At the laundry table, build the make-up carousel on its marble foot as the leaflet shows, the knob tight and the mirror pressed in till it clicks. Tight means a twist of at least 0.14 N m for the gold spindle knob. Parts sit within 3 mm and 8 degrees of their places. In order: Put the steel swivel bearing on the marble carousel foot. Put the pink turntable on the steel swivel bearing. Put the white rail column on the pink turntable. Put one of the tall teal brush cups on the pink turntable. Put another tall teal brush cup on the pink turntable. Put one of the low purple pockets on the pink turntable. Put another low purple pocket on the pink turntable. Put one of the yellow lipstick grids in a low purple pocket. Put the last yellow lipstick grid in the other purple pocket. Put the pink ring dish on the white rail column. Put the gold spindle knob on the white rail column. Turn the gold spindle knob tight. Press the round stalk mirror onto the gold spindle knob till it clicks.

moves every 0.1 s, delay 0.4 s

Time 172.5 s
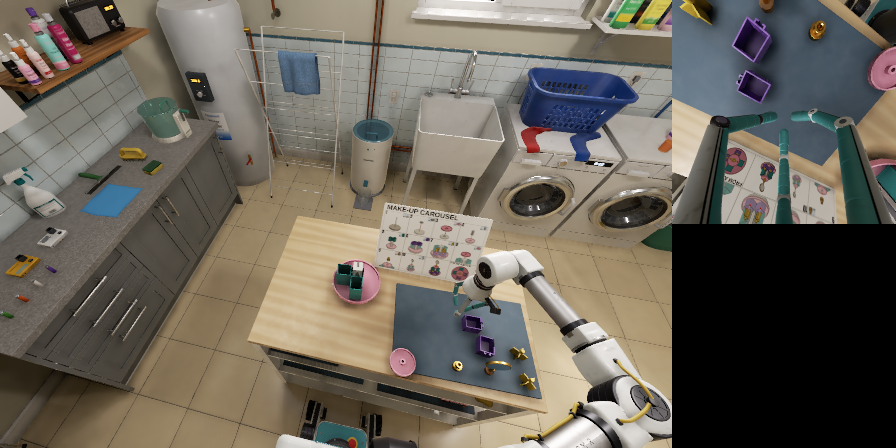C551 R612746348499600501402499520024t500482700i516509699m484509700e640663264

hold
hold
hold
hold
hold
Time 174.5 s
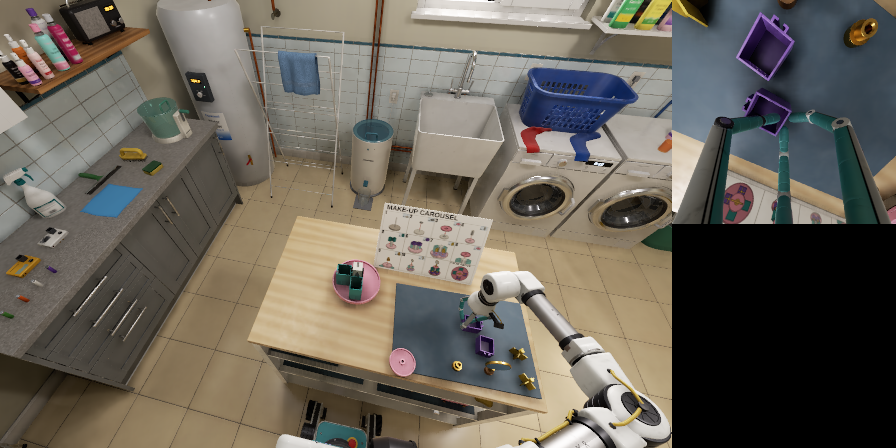C551 R621766345500600500402500521014t500487700i512507699m489506700e640670261

Ri496497500
Rt500499499i496497500
Rt500502499i499499499m502498499
Rt500518493i481488490m521488490
Rt500533485i464478477m539477476
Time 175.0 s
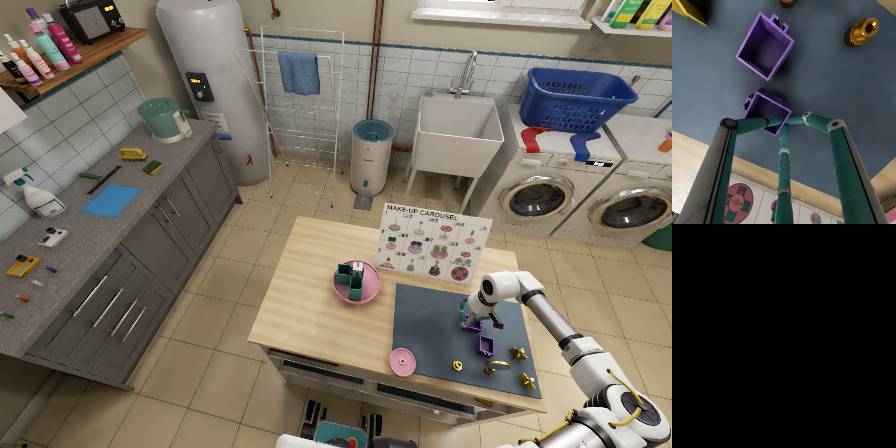C551 R621766345500600500402500521004t500491700i507505700m493505700e640670261

Rt500543476i451471464m549471463
Rt500541478i453472465m548471464
hold
Rt500539479
R498493500
R497483500500499499500
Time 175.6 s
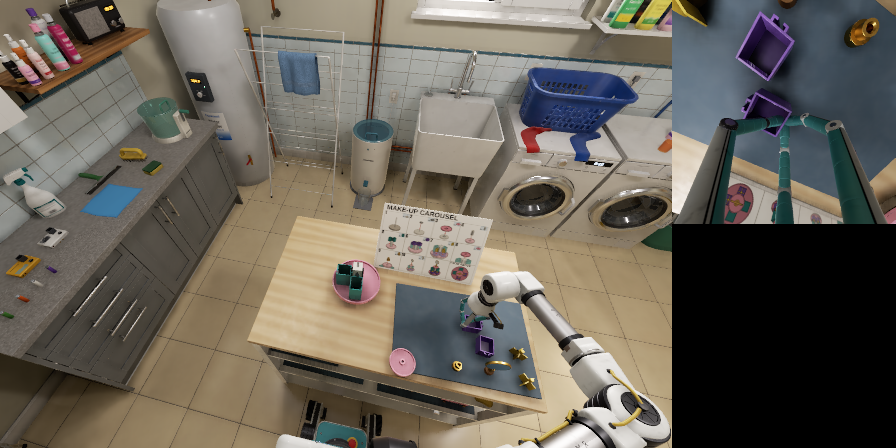C551 R621766345500600500402500521000t500494698i504504698m497504699e640670261

R492474503500492499500
R483469507500482499500
R475469511500472500500
R469473515499465500500
R467476516499461500500e492493523
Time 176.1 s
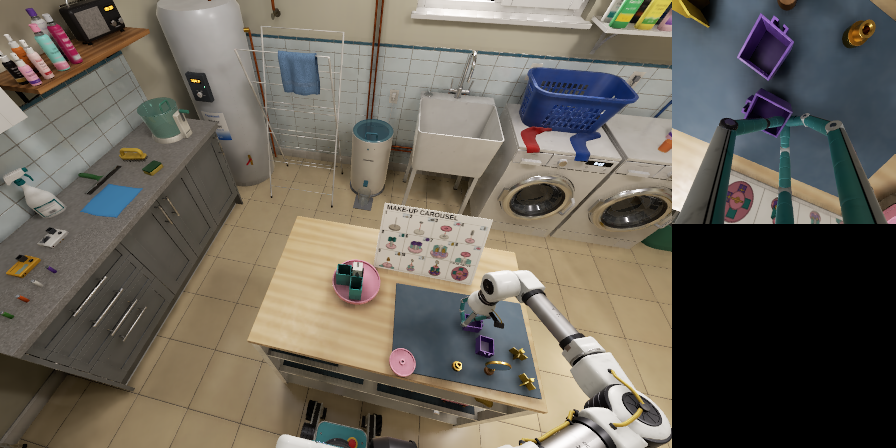C551 R620763345500600500402500519000t500495698i503504698m497504699e640669261

R465480517499460499500e491493524
R465482517500460499500
R465484516500460499500
R466484516500460500500
R465485516500460500500
